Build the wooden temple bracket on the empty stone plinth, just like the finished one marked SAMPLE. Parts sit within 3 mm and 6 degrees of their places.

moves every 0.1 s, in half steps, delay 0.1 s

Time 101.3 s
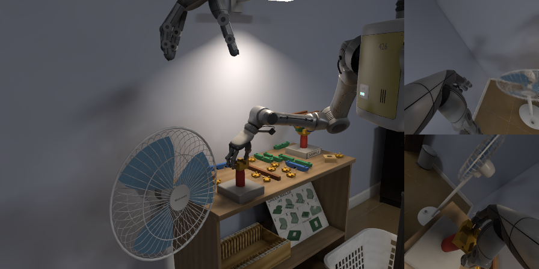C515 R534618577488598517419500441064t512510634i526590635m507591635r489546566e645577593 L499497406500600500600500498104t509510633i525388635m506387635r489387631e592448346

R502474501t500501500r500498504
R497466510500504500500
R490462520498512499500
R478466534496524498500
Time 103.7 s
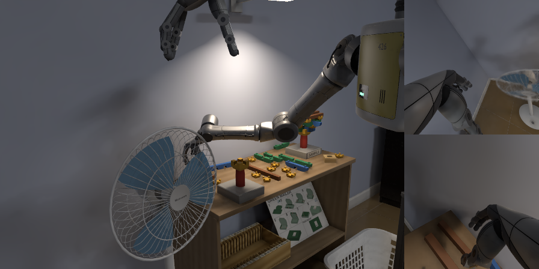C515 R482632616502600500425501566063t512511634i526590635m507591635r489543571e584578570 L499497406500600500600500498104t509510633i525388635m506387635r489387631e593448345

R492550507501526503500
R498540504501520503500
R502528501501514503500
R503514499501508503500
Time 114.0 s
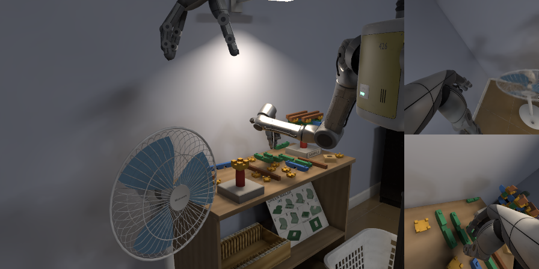C515 R587626664507600497544499590025t515530634i526572635m506571636r489544571e631589577 L499496407500600500600500498104t509510633i525388635m506387635r489387631e592448346

R393488464499470497500
R396498452499470497500
R400506445499468497500
R402514442499468497500
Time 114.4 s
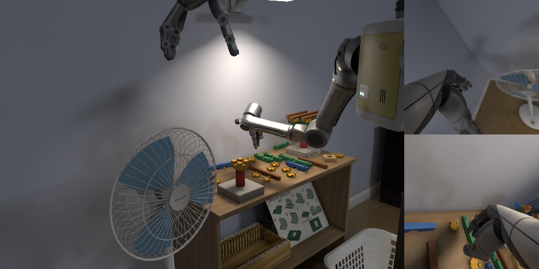C515 R564624657510599498522499597025t515530634i526572635m506571636r489544571e620588577 L499497407500600500600500498104t509510633i525388635m506387635r489387631e592448345

R404518441499470497500e461500485
R405518439499470497500e461498485
R408520438499470497500e460498482
R409520436499470497500
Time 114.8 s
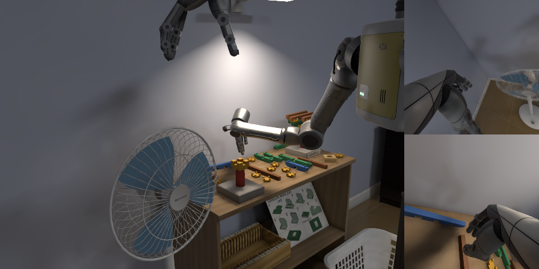C515 R543627644514599500500500600025t515530634i526572635m506571636r489544571e612588573 L499497406500600500600500498104t509510633i525388635m506387635r489387631e592448345

R409520436499470497500
R407518435501468498500
R407518435501468498500
R408520434501470498500
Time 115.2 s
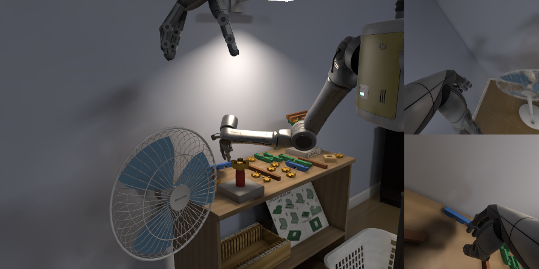C515 R524632631516599504477500597025t515530634i526572635m506571636r489544571e602587569 L499497406500600500600500498104t509510633i525388635m506387635r489387631e592448345

R409520436501470498500
R409520436501470498500
R418520441501472498500
R429520449500476500500
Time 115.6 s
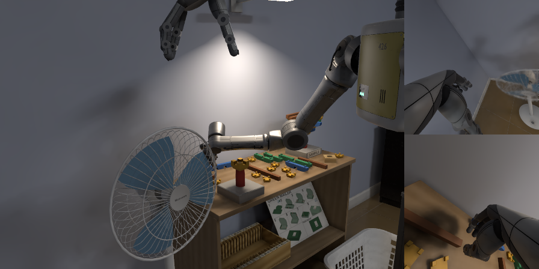C515 R504637618518598509456500590025t515530634i526572635m506571636r489544571e591584564 L499497406500600500600500498104t509510633i525388635m506387635r489387631e592448345

R446518461500482500500
R463516472500488500500
R479512483
R493506492499498502500
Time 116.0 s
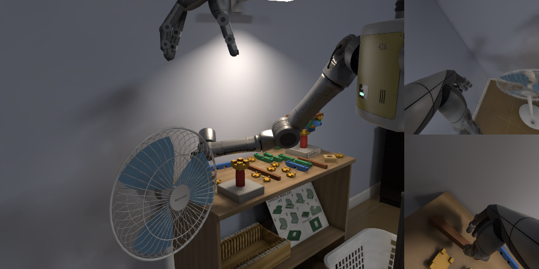C515 R491641609518598512444500583025t515530634i526572635m506571636r489544571e582581560 L499497406500600500600500498104t509510633i525388635m506387635r489387631e593448345

hold
hold
hold
hold
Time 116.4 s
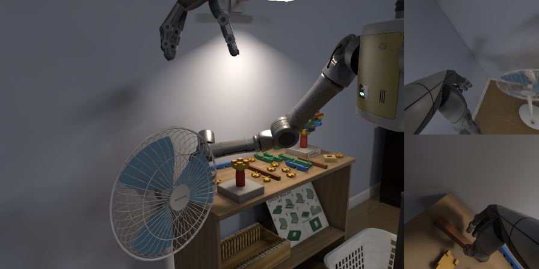C515 R490642608517598512443500582025t515530634i526572635m506571636r489544571e581580559 L499496406500600500600500498104t509510633i525388635m506387635r489387631e593448345

R502504501t500498500i500502500m500502500
R501514503499498502500
R501526503i500501500
R502530501
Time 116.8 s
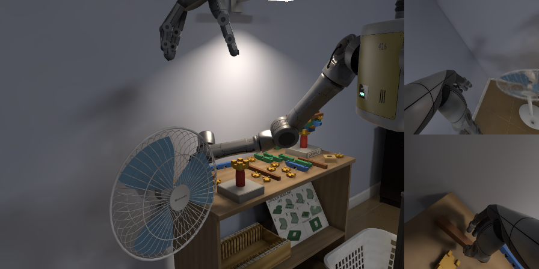C515 R490644608517598512443500582029t515528634i526573635m506573636r489544571e580580559 L499497406500600500600500498104t509510633i525388635m506387635r489387631e593448345

R503524499
R503514499
hold
hold
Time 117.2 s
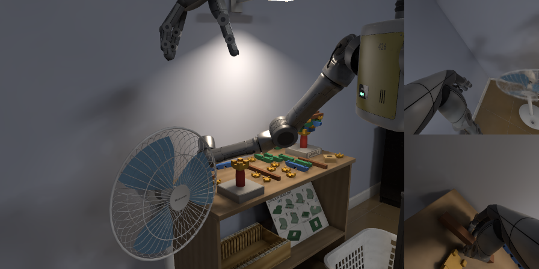C515 R489649608517598511443500582029t515528634i526573635m506573636r489544571e579580558 L499497406500600500600500498104t509510633i525388635m506387635r489387631e593448345

hold
Rt501505500i500496500m500496500
Rt501506500i500495500m500494500
Rt501506500i500495500
Rt501505500i500495500m500494500
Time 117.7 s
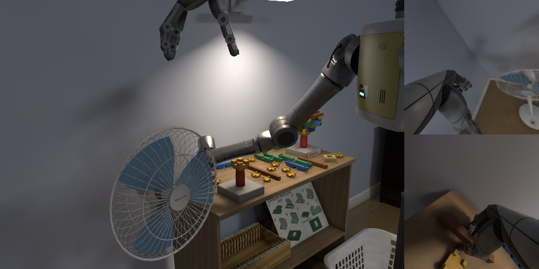C515 R489649608516598511443500582020t516533634i526569635m506569636r489544571e579580558 L499497406500600500600500498104t509510633i525388635m506387635r489387631e593448345

Rt501505500i500495500m500494500
Rt500500499i500494500m500497500
Rt501505498i499498499m500498498
Rt502515496i499495498m500495497r500500497
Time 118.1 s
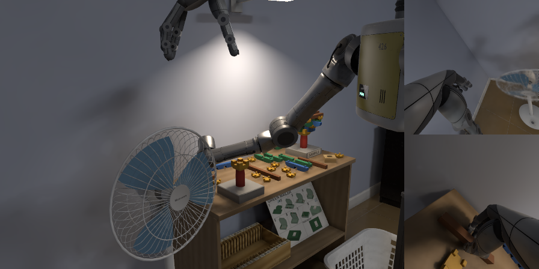C515 R489649608516598512443500582015t516533635i526565636m506565636r489544571e579580558 L499497406500600500600500498104t509510633i525388635m506387635r489387631e593448345

Rt503523493i498493497m500492496
Rt502522493i498490497m500490496r500500497
R503490499t502521492i498489496m499489495r500500497
R504476500t502521492r500500497
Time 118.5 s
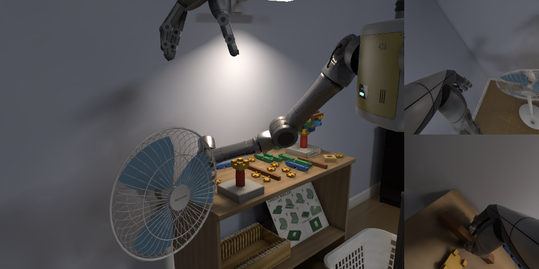C515 R489649608516598511443500582013t516537634i525566636m507565635r489544568e579580558 L499497406500600500600500498104t509510633i525388635m506387635r489387631e593448345

R506464501500492500500t502521492r500500497
R513456502500482500500t502521492r500501497
R523454503502472501500t502521492r500501497e552518531
R536452505502464501500t502521493r500501497
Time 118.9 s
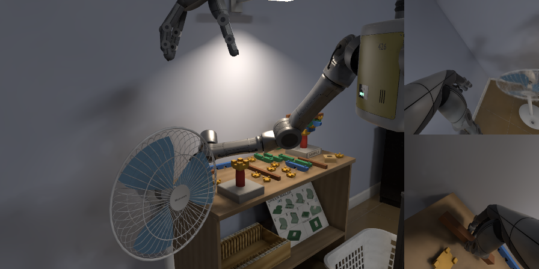C515 R491642608515598513436500576012t516537634i525566635m506565635r489544564e584582560 L499497406500600500600500498104t509510633i525388635m506387635r489387631e593448345

R544454506500460500500t502521493r500501497
R548460506498460499500t501521493
R552464508498460499500t501521493r500501499
R555470510500460500500t501521492r500501499
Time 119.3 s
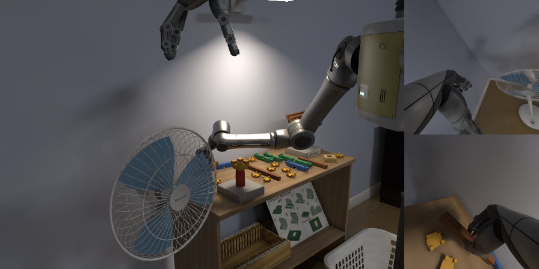C515 R500633610511598518417499555012t516536634i525565635m506565635r489545561e600586569 L499496406500600500600500498104t509510633i525388635m506387635r489387631e593448345

R559478512500460500500t501521492
R562484515498462499500t501521493m500490496
R563490516498462499500t501521493
R563494516500460500500t501521493
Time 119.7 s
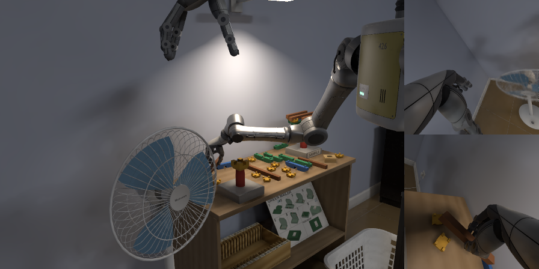C515 R512629612506598520404499529012t516536634i525565635m506565635r489546560e617586579 L499496406500600500600500498104t509510633i525388635m506387635r489387631e592448345

R562498515500460500500t501521492
R562500515498460499500t501521492
R563504514498460499500t501521492
R563510512497460501500t501521492
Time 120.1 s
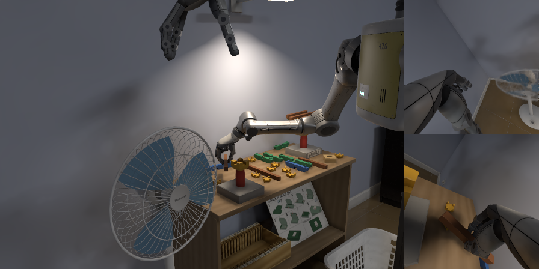C515 R524629616500598522400500500012t516537634i525565635m506565635r489546560e634580591 L499496406500600500600500498104t509510633i525388635m506387635r489387631e592448345

R561518508497462501500t501521492
R559524507500462500500t501521492
R552534504500460500500t501521492
R544542502498460499500t500521492
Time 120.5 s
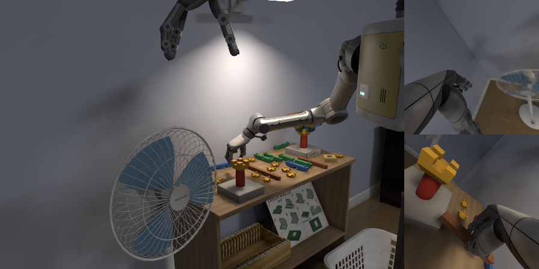C515 R536633617493598521404499471012t516537634i525565635m506565635r489546560e647569601 L499496407500600500600500498104t509510633i525388635m506387635r489387631e592448345

R534544504498464499500t500521492
R522542505498470499500t500521493
R514536503500476500500t500521493
R506528501500480500500t500521493
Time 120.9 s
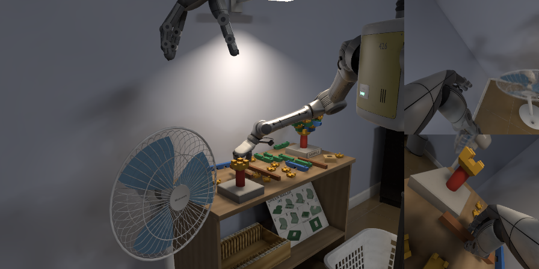C515 R542643617489598518414500448012t516536634i525565635m506565635r489546560e648559608 L499496407500600500600500498104t509510633i525388635m506387635r489387631e592448346

R504520500500488500500t500521492
R503516499t500521492
R502512496t500521492
R503508499t500521492
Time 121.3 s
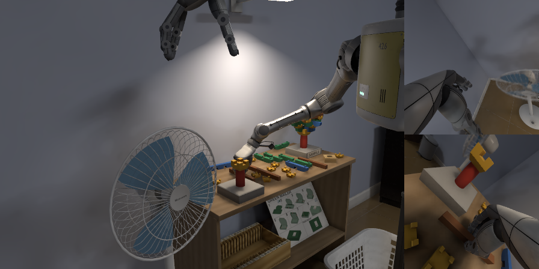C515 R542648618487598517418500442012t516537634i525565635m506565635r489546560e644558610 L499496407500600500600500498104t509510633i525388635m506387635r489387631e592448346

R503506499t500521493
R501504498t500521493
R501502498t500521493
Rt500521493
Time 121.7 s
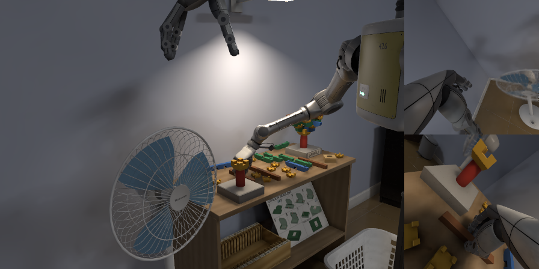C515 R542649617487598517418499442012t516536634i525565635m506565635r489546560e644559609 L499496407500600500600500498104t509510633i525388635m506387635r489387631e592448346

Rt500521493
Rt500521493
Rt500521493
Rt500511497i499495499m500495498
Rt500501500i500500501m500499500
Rt500499500i500501500m500501500
hold
Rt500500499i500501499m500501499
Rt500499500m500501500
Rt499495500i500505500m500505500r500500501
Rt499494500i500505500m500505500r500498505
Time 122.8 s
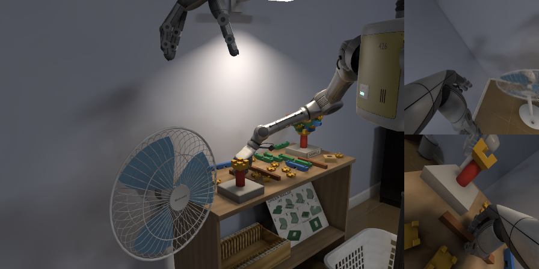C515 R542649617487598517418500442017t516534634i525567635m507567635r489546560e644560609 L499497407500600500600500498104t509510633i525388635m506387635r489387631e592448346

Rt499496500r500497507
Rt500499500i500501500r500497507
R503490499t500501500r500499506
R503478499r500500504
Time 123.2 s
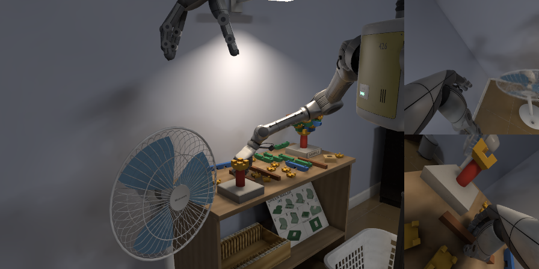C515 R542649617487598517418500442027t515529634i525572635m507572635r489543567e644560609 L499496407500600500600500498104t509510633i525388635m506387635r489387631e592448346

R504468502500504500500
R504464502497510501500r500500501
R506464505497520501500r500500501
R511468510497532501500
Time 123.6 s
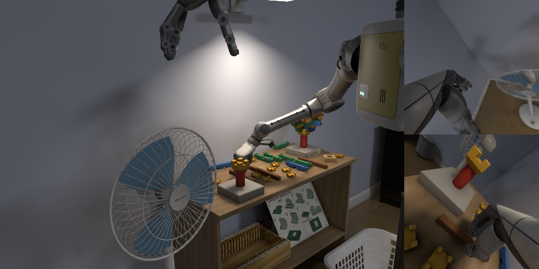C515 R543644618488598517416499445026t515530634i525572635m507572635r489543571e646557610 L499496407500600500600500498104t509510633i525388635m506387635r489387631e592448346

R512472515497538501500
R518476518497540501500
R519476521497542501500
R519476521497542501500
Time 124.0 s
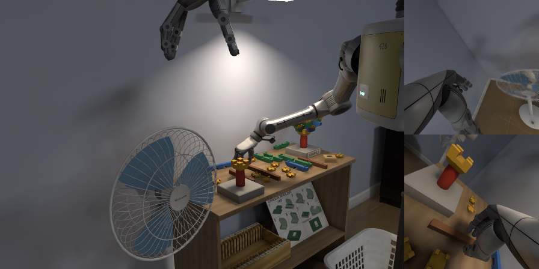C515 R545638621492598517405498468026t515530634i525572635m507572635r489543571e654561606 L499496407500600500600500498104t509510633i525388635m506387635r489387631e592448346

R519478521497542501500
R518478522499542502500
R520480523499542502500
R521480524499542502500
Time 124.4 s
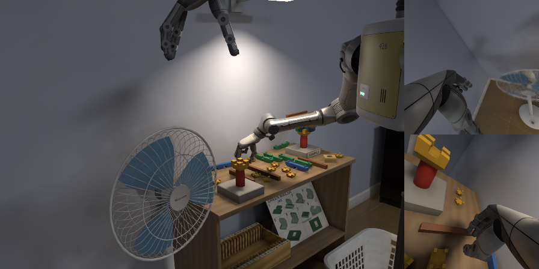C515 R549634626497599516400497499026t515530634i525572635m507572635r489543571e659569597 L499496407500600500600500498104t509510633i525388635m506387635r489387631e592448346

R521482524498542504500
R520482523498542504500
R520482523499542502500
R520484523499542502500
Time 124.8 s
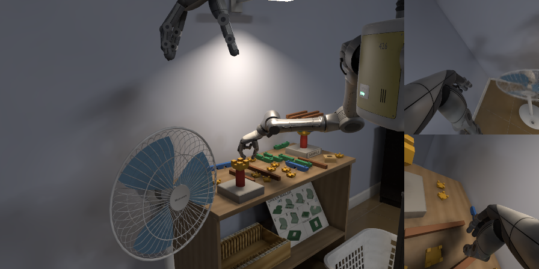C515 R553630632499599515405495530026t515530634i525572635m507572635r489543571e660577588 L499496407500600500600500498104t509510633i525388635m506387635r489387631e592448346

R521486524499542502500
R521486524499540502500
R521488524501540503500
R521490524501542503500
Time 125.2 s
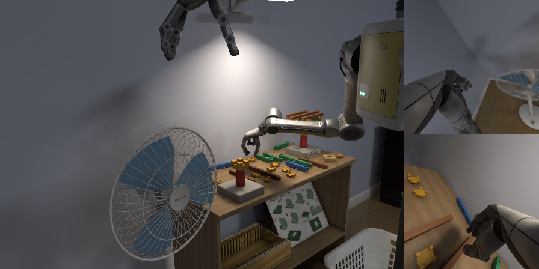C515 R558627637502599513418494557026t515530634i525572635m507572635r489543571e658584581 L499497406500600500600500498104t509510633i525388635m506387635r489387631e592448346

R521494524499542502500
R522498527499542502500
R522500527501540503500
R523502525501540503500
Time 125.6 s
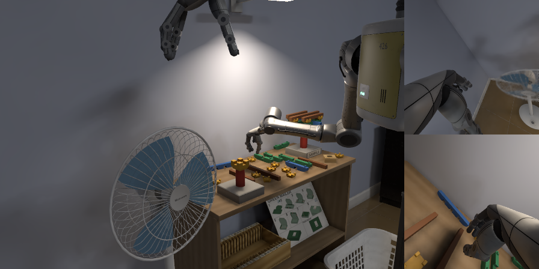C515 R563626643503599511440493580026t515530634i525572635m507572635r489543571e652589574 L499496406500600500600500498104t509510633i525388635m506387635r489387631e592448346

R523506525502542501500
R523506525502542501500
R522508522501542503500
R522510522501540503500
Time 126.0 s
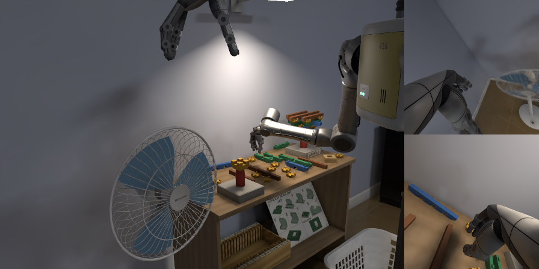C515 R568627649505599510467492594026t515530634i525572635m507572635r489543571e645592569 L499496406500600500600500498104t509510633i525388635m506387635r489387631e592448346

R524512523502540501500
R524510523502542501500
R524508523502542501500
R525510522502542501500
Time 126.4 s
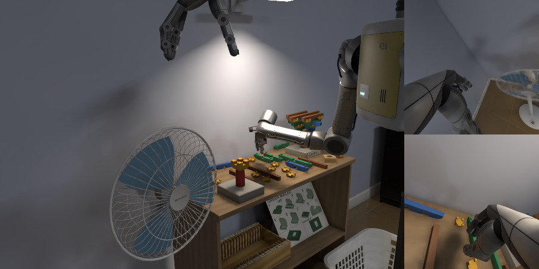C515 R573629654505599509497491600026t515530634i525572635m507572635r489543571e637594566 L499496406500600500600500498104t509510633i525388635m506387635r489387631e592448346

R523510521504540502500
R525510522504540502500
R525510522502542501500e462494514
R524510523502542501500
